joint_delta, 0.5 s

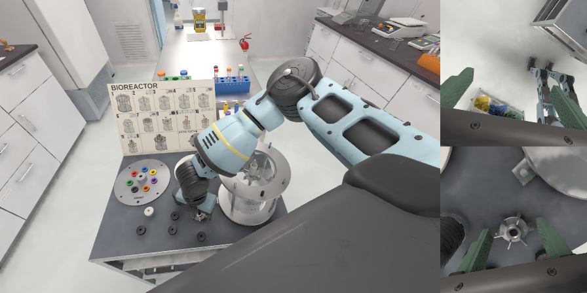R joints 111 15 -130 102 82 -51 138, 402 -83 22, 0 0 -100, -74 -67 0, 64. L joints 128 87 -78 126 -70 114 -136, 308 411 386, 0 0 -100, 0 -100 0, 110. Torso joints 461. Base. Head -26 47. Camera 150 -36 618, 61 -30 -74, -44 -90 0

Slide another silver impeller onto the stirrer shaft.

R472511524491479478495500
